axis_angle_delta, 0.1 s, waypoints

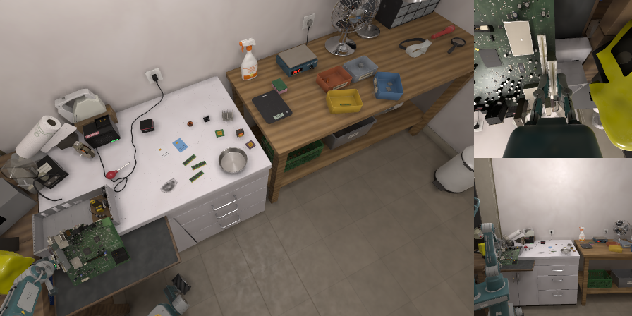R 498 -29 85, 51 -5 -86, 29 95 11, 11. Base. Camera -203 -487 1161, 38 -33 -87, -73 -68 -6

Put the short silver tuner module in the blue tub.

position: -0.4 0.2 0.6; rotation: 0.59 -0.26 0.76 1.5; gripper: 0.0
base: 0.0 0.0 0.0
